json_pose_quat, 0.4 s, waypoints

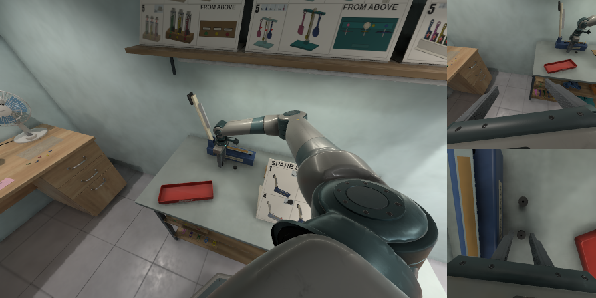R 639 -412 22, 0 0 -100, -48 88 0, 44. L 535 385 343, 57 -52 -64, -62 -78 9, 128. Base. Head -36 43. Camera 122 -48 732, 59 -43 -68, -59 -81 0
{"right": {"position": [0.639, -0.412, 0.022], "rotation": [0.002, -0.249, 0.968, 0.000], "gripper": 0.044}, "left": {"position": [0.535, 0.385, 0.343], "rotation": [0.177, 0.860, -0.278, 0.389], "gripper": 0.128}, "base": [0.000, 0.000, 0.000], "head": [-0.629, 0.751]}

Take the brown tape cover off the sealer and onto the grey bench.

{"right": {"position": [0.642, -0.425, 0.105], "rotation": [0.118, -0.264, 0.957, 0.033]}, "left": {"rotation": [0.176, 0.860, -0.278, 0.389]}}
